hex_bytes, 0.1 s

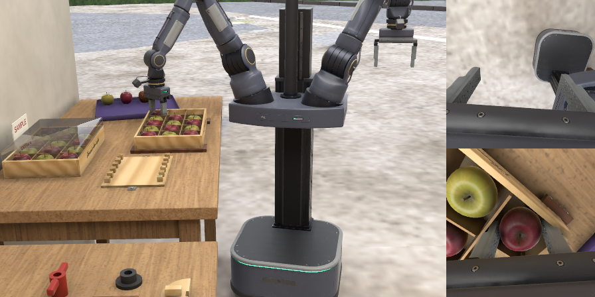R -266 541 2096, 0 100 0, -70 0 71, 56. L 585 327 1922, 0 100 0, -97 0 26, 110. Base. Camera 578, -1 31 95, 100 3 0

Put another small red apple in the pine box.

7FE7F97F58008008007C7800800800800800800000800800800
